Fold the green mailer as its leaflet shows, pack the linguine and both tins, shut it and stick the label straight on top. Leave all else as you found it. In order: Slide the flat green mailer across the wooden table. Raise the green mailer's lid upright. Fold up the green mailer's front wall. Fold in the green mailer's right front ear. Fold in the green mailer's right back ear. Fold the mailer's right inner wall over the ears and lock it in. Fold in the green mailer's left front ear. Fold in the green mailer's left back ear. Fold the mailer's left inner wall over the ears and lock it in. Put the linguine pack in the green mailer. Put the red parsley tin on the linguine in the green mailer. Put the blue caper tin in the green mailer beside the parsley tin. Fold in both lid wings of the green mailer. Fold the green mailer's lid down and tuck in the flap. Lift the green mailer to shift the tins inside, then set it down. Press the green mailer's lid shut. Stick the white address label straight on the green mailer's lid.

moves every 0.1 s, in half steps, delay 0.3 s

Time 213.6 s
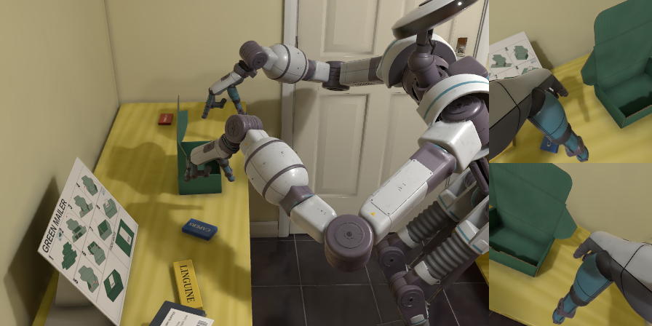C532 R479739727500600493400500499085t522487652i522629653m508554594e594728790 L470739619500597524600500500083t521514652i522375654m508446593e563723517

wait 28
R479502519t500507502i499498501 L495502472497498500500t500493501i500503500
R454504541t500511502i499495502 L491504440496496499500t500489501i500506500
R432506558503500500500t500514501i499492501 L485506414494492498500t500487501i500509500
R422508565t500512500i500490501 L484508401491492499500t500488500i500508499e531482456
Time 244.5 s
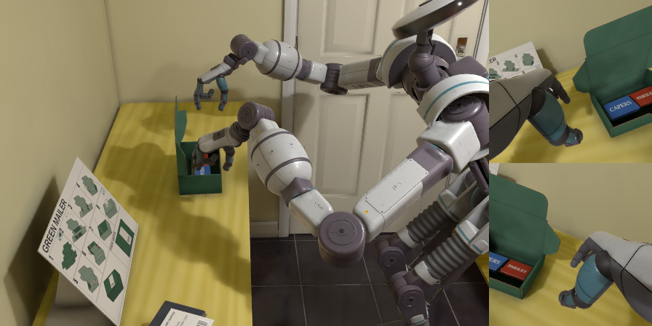C532 R466733733493597475400492495040t521517653i521599655m509554593e593730788 L474733624490597524599508509043t521486653i521398655m509446593e561724520

L499502502
hold
hold
hold
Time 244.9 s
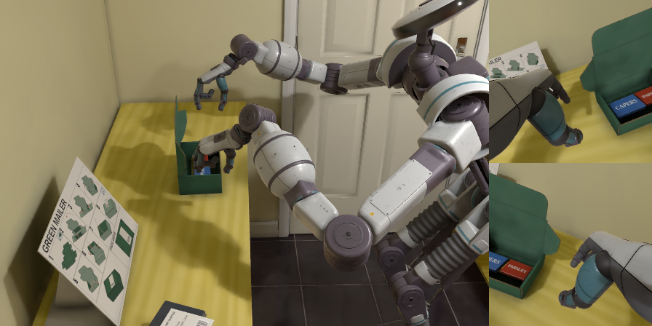C532 R466733733493597476400492495040t521517653i521599655m509554593e593730788 L474733622490597523599508509043t521486653i521398655m509446593e562724519

L498500499
hold
hold
hold
R482496495498502513500t500503500i500496500 L483494500498496513500t500497500i500503500
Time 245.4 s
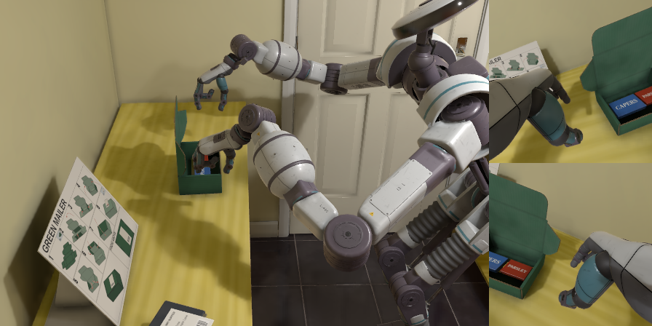C532 R466733733493597476400492495040t521517653i521599655m509554593e593730788 L473733622490597523599508509043t521486653i521398655m509446593e562724519

R464492492499506526500t500507500i500493500 L463490503499492526500t500493500i500507500
R455490491498508530500t500510500i501490500 L457490506498492530500t500490500i500510500
R454488489497508532500t500511500i501494500 L455490505497492532500t500489500i501511500
R455490488497508535500t500508500i501495500 L453490504497492535500t500490500i501505500
R455490488497508535500t500502500i500496500 L453490504497492535500t500498500i501505500e502518511
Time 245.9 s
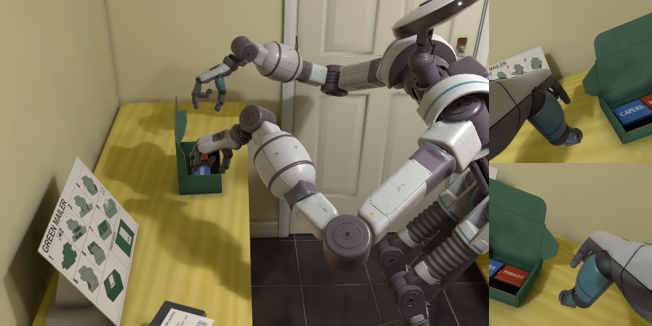C532 R461732732481595475402480498034t521520653i521594655m509554593e593734786 L468731622478595522597520512037t521482653i521403655m509446593e562726520

R454490489497510535500t500502500i500496500 L453490504499492533500t500498500i500504500e501518513
R454492489497510535500t501504499i501494499m500500499 L452490505499492533500t500502500i500501500e500522517
R452492488499508533500t501500500i500499500m500500501 L454494507497492535500t501493499i501507499m500500498e501526523
R452492488499508533500t500501500i500498500m499500500 L454492507497492535500t500499500i500502500m500499500e500526524
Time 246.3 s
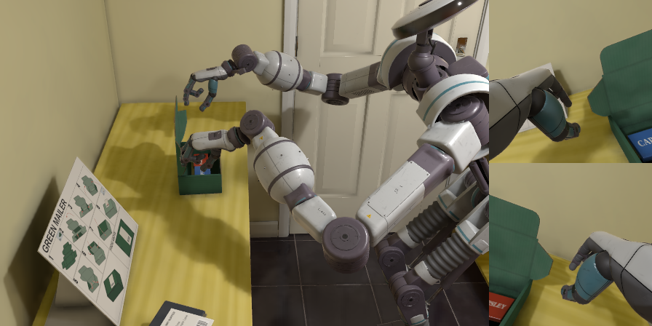C532 R450729730458587475410458504022t521529653i522588655m509554593e593743780 L457728623455587518589542517024t521473653i522411655m509446593e562729523

R456492489497508532500t500506499i500493499m500500498 L455492505499492533500t500499500e500526524
R463496491498508528500t499500500i500499500m500500499 L461496504499494529500t500493499i500507499m500500499
R476496496499506519500t500499500i500502500m500500501 L476498503500496517500t500499500i500499500m500500501
L493498500500498507500
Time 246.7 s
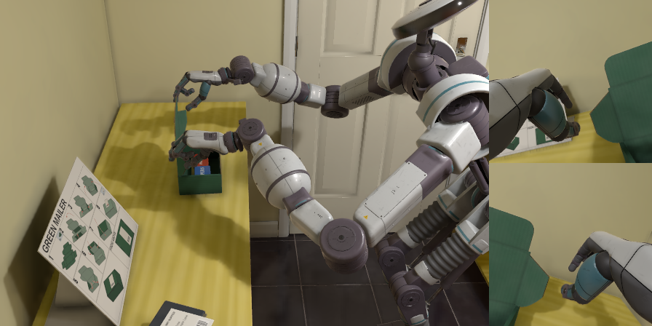C532 R439726728437574477422438510019t522530653i523585655m508554593e591754769 L446726624434574514575563521019t522470653i523415655m509446592e562734528

Rm500500501 Lm500500501
hold
hold
hold
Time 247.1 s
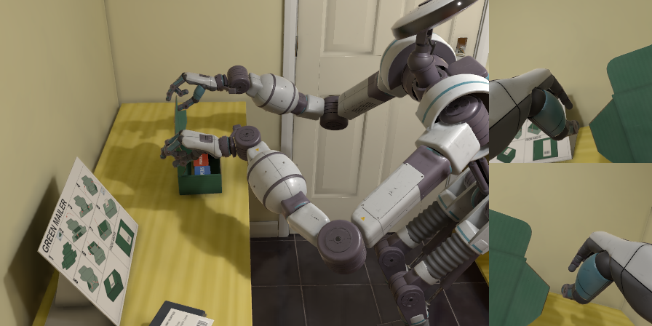C532 R434725727429567478430430512018t521531653i523585655m508554593e590758764 L442725624427567512568570523018t521468653i523415655m509445593e562736529

R498502499
hold
hold
hold
